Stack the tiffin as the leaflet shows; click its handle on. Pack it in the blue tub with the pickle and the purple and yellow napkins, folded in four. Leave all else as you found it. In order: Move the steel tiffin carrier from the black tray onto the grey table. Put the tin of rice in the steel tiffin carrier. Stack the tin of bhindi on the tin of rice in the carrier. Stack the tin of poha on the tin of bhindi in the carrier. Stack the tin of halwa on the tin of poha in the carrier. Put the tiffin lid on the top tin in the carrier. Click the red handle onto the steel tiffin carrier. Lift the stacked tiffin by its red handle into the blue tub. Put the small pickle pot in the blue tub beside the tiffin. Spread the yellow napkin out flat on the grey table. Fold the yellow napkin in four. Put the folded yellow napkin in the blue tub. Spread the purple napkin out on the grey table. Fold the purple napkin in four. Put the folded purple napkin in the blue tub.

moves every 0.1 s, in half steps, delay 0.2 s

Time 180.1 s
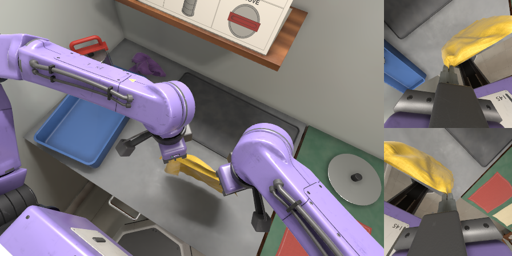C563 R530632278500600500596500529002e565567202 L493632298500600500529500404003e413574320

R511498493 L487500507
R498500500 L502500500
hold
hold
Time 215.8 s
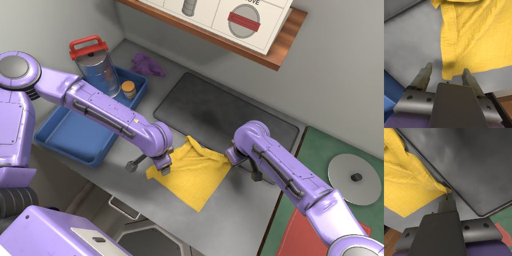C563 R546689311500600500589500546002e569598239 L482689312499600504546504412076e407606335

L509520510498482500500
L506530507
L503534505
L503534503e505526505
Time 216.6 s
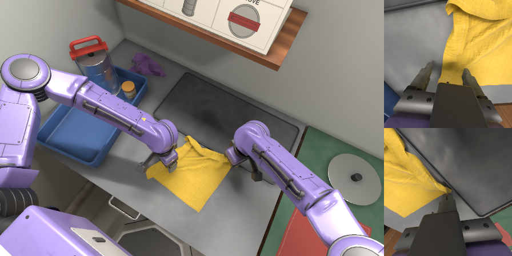C563 R546689311500600500589500546002e569598239 L485695315498600501564502423076e411609336

hold
hold
hold
hold
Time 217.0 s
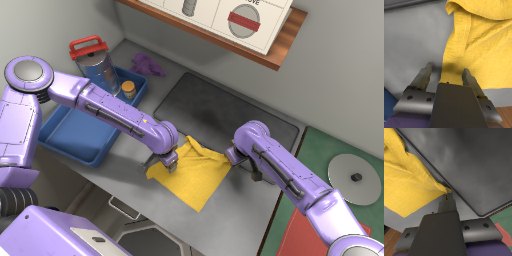C563 R546689311500600500589500546002e569598239 L485698315499600501564502423076e411611336

L500500500
L500502500
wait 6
L494502501
L491502504
L485500506
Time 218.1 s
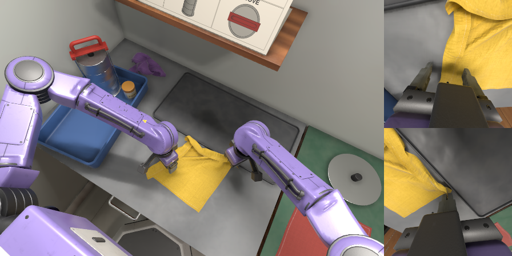C563 R546689311500600500589500546002e569598239 L485698315499600501564502423076e411611336

L485500506
L485500506
L485502508
L485502508
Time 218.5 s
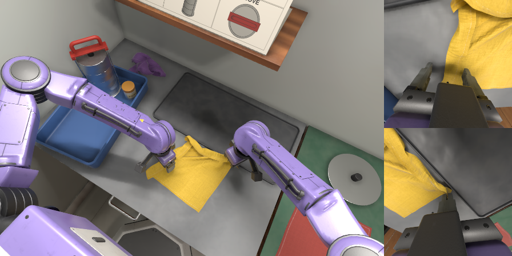C563 R546689311500600500589500546002e569598239 L483698316499600501564502423076e409611336

L485502508
L485502506
L485502506
L485502506
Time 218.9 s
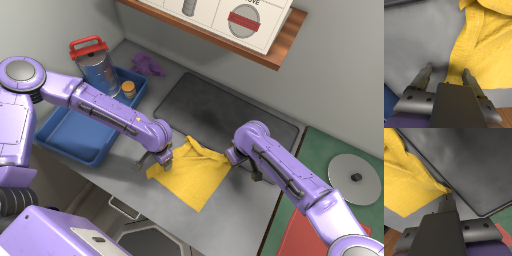C563 R546689311500600500589500546002e569598239 L480699317499600501564501423076e406611336

L483502508
L483502508
L483502508
L485502506
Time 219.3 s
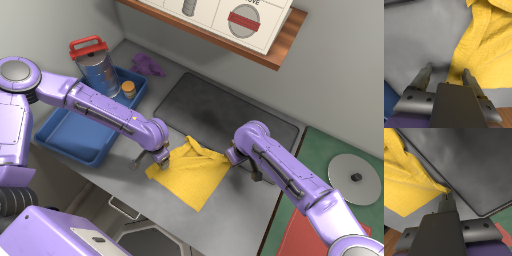C563 R546689311500600500589500546002e569598239 L478699318499600501564501423076e404611336

L485502506
L485502506
L483502506
L483502508
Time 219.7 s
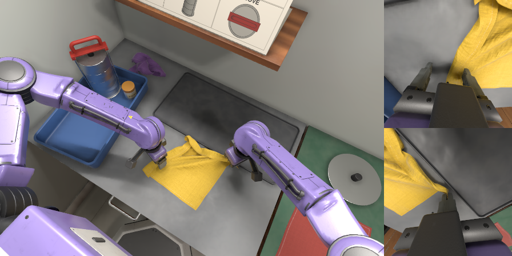C563 R546689311500600500589500546002e569598239 L475699319499600501564501423076e401611335

L485502508
L489502505
hold
hold
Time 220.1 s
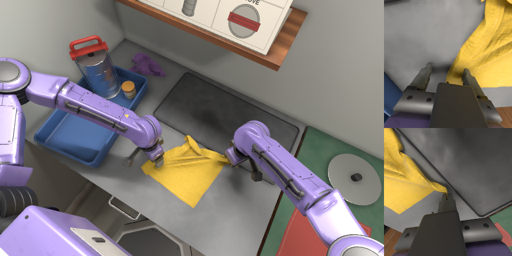C563 R546689311500600500589500546002e569598239 L473699320499600501564501423076e398611335

hold
L498502500
L494502501
L488500503
L486502503
L485502506
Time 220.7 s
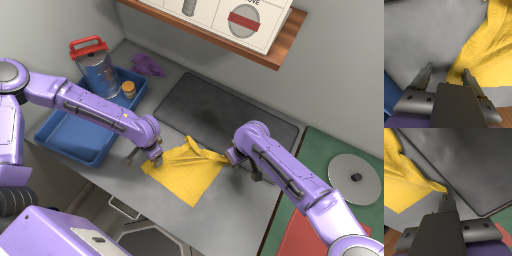C563 R546689311500600500589500546002e569598239 L472699321499600501564501423076e397611334

L485502506
L485500506
L484500504
L484502504
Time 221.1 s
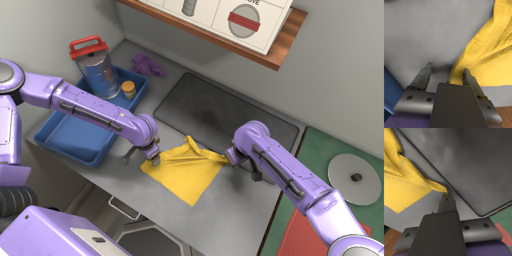C563 R546689311500600500589500546002e569598239 L470699321499600501564501423076e394611334

L486502503
L486502503
L486500503
L484500504
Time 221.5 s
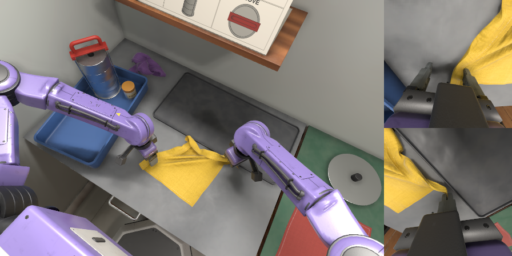C563 R546689311500600500589500546002e569598239 L468699322499600501564501423076e392611333

hold
L494502501
hold
hold
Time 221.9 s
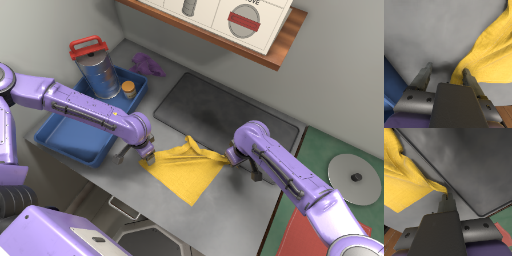C563 R546689311500600500589500546002e569598239 L466699322499600501564501423076e389611332

L499502502500500500496
L497502503
L493502504500500500496
L489500505
L487500505500500500496
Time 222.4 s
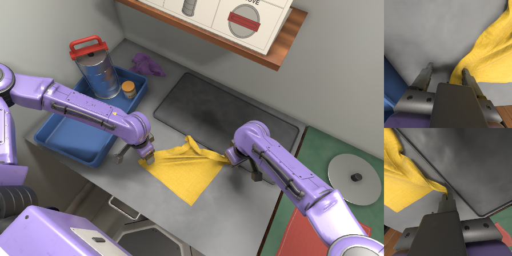C563 R546689311500600500589500546002e569598239 L465699323499600501564501423068e389611332

L487502505
L488502503502500501497
L488500503
L488500503500500502496
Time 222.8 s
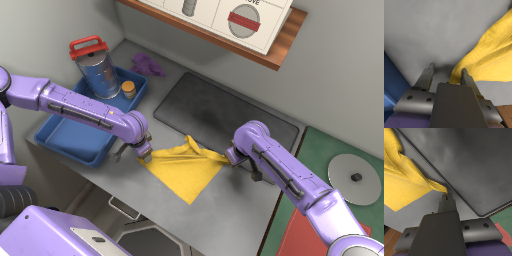C563 R546689311500600500589500546002e569598239 L463699323500600500564501423062e387612332

L487502505
L487502505500500500497
L487502505
L486500503500500500496
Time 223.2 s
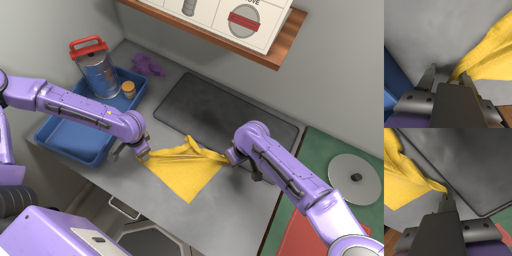C563 R546689311500600500589500546002e569598239 L462699324499600501564501423055e385612331

L486502503
L488502503500500502496
L489500505
L489500505502500501497
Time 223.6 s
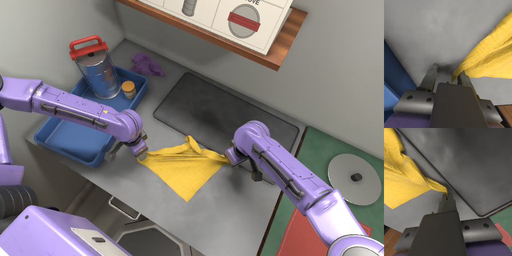C563 R546689311500600500589500546002e569598239 L460699325499600501564501423051e382612330

L487502505
L489502505
L490502502500500500500
L494502501
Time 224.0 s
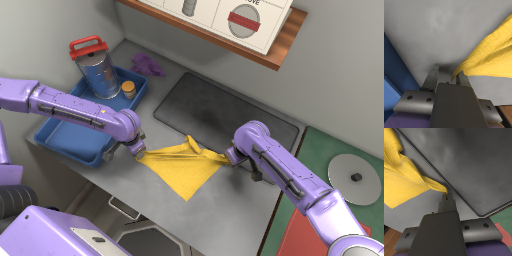C563 R546689311500600500589500546002e569598239 L458699325499600501565502424044e381612329

hold
hold
L500500500500500500500
hold
L498498500
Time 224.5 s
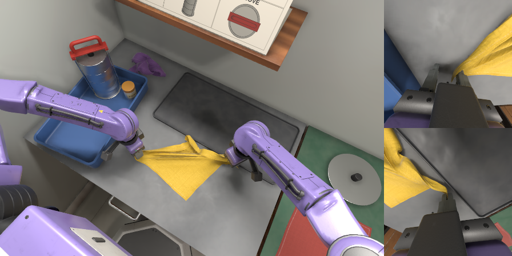C563 R546689311500600500589500546002e569598239 L457699326500600501565501424044e379613328

L496496501
hold
L498496500
L498496500
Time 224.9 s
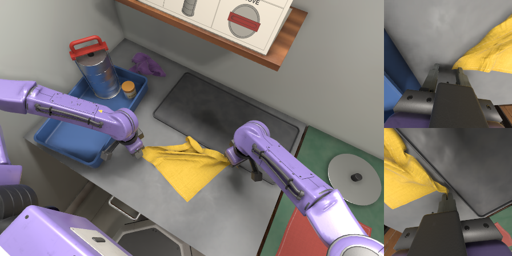C563 R546689311500600500589500546002e569598239 L457699326500600501565501424044e379613328

L499496502
L499496502500500502506
L499494502
L500490500
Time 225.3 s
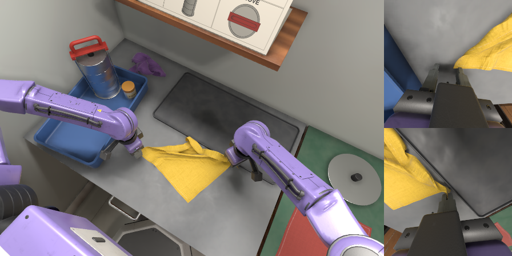C563 R546689311500600500589500546002e569598239 L456698326500600501565501424044e378613328

L502480500
L504470501500502500500
L511462504500506500500
L522458507500512500500
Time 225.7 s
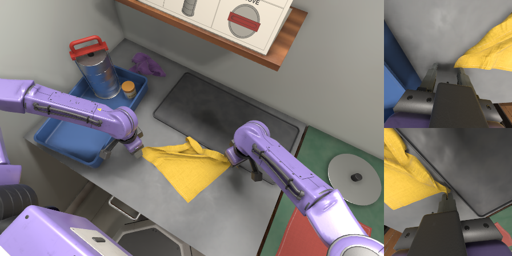C563 R546689311500600500589500546002e569598239 L456696326499600501565502424050e378612328

L536458512500520500500
L549462515498528500500
L560464519498534499500
L567466521498538499500e556484520
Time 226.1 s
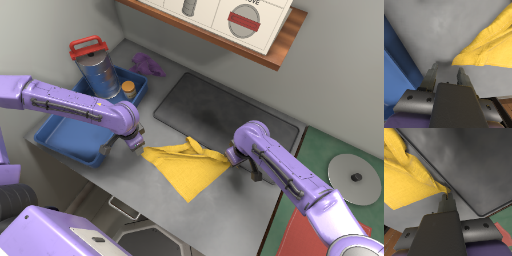C563 R546689311500600500589500546002e569598239 L459690327499600501560502420050e380609328

L569466523498540499500e560486519
L569466521500540500500e564490518
L564468520500536500500
L557472515500532500500
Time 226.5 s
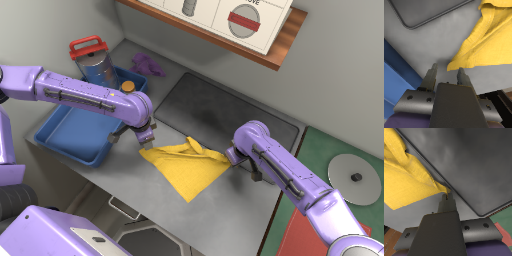C563 R546689311500600500589500546002e569598239 L468685330499600500545501411050e389606331

L544478512500524498500
L531486509500518498500
hold
L507496502
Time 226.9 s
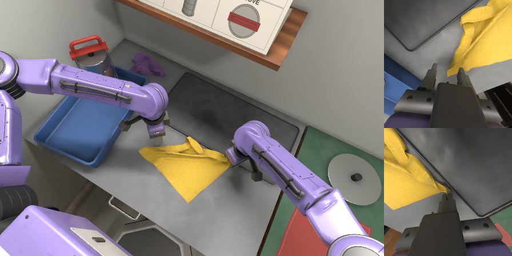C563 R546689311500600500589500546002e569598239 L479679333499600500524500403050e398604334

hold
hold
hold
L502502501500504500493
L505504503500508500500
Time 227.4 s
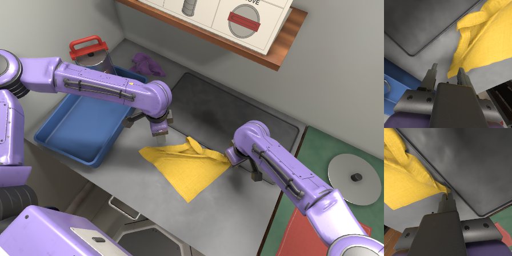C563 R546689311500600500589500546002e569598239 L481678334500600500520500402050e400604334

L511506504500516500500
L517508504500524500495
L524510505500532500500
L528510506500536500500
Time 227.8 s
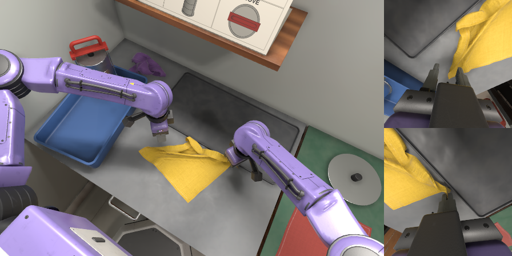C563 R546689311500600500589500546002e569598239 L482679334500600500516500401043e401604334

L530512507500540500500
L532512505500542500500e526518506
L532514507500542500500e528522506
L532514507500542498500
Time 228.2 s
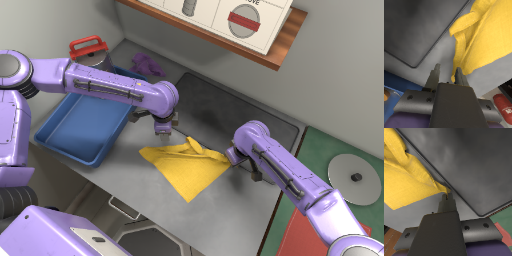C563 R546689311500600500589500546002e569598239 L486680335499600500497500400038e405605335

L530514507500540498500
L530512507500540498500
L530512507502540500500
L532512505502542500500
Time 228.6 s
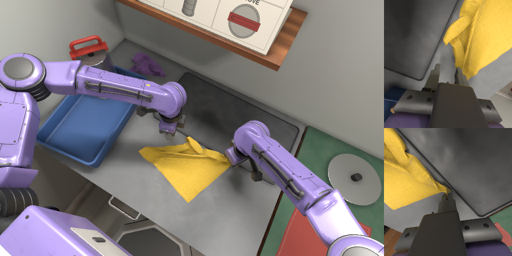C563 R546689311500600500589500546002e569598239 L491683336500600500473499404038e410609336

L532512507502542500500e527522502
L532514505500542500500
L528512506500538498500
L524512505500534498500
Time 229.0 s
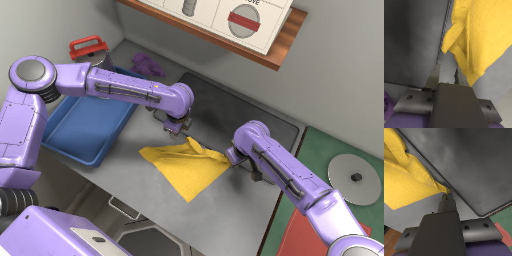C563 R546689311500600500589500546002e569598239 L497685337500600500451500413038e415611336

L518508506500524498500
L513506503500518500500
hold
hold
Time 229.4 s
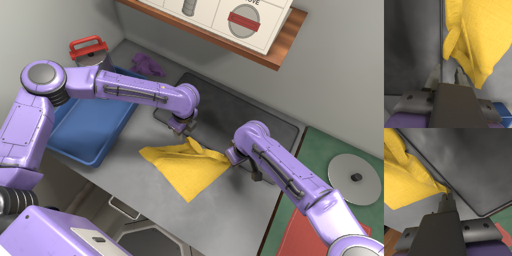C563 R546689311500600500589500546002e569598239 L501687338500600500434500424038e419614336

hold
hold
L502502500500500500497
L504506499500498500497
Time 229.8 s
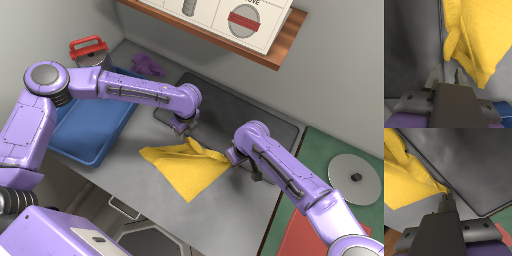C563 R546689311500600500589500546002e569598239 L502687339500600500431500427038e420614336

L507514496500496500500
L511520495502494500500
L513526495502492500500
L513530495
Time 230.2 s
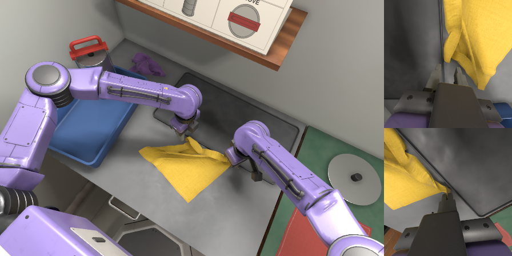C563 R546689311500600500589500546002e569598239 L503688339500600500432500426035e421615336

L511530495500494500500
L509526496
L506520499e502514500
L502514500e498514500
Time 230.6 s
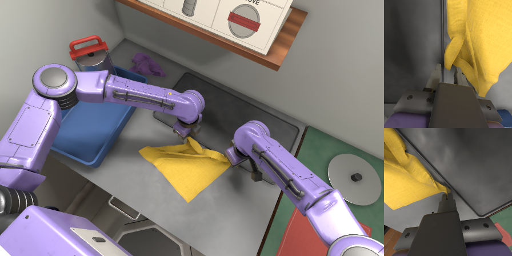C563 R546689311500600500589500546002e569598239 L505693338500600500435500424035e423616336

hold
hold
hold
L500500500500500500493
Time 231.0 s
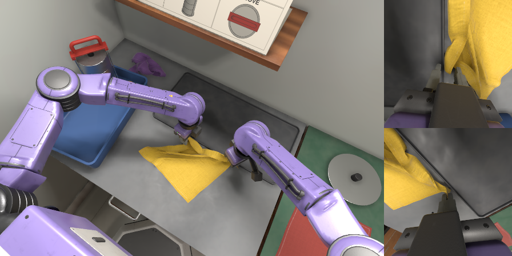C563 R546689311500600500589500546002e569598239 L505695338500600500435500424035e424619336

hold
L500500500500500500493
hold
L500500500500500500493
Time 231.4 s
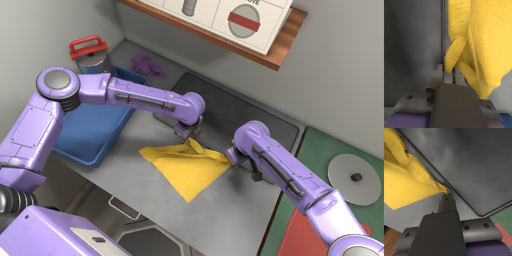C563 R546689311500600500589500546002e569598239 L505696338500600500435500424021e424619336

hold
L500500500500500500494
hold
hold
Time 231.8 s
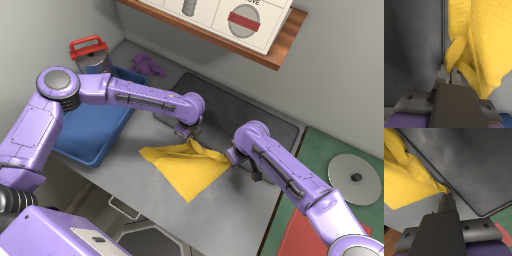C563 R546689311500600500589500546002e569598239 L505696338500600500436500424011e424619336

hold
L500500498500500500496
hold
hold
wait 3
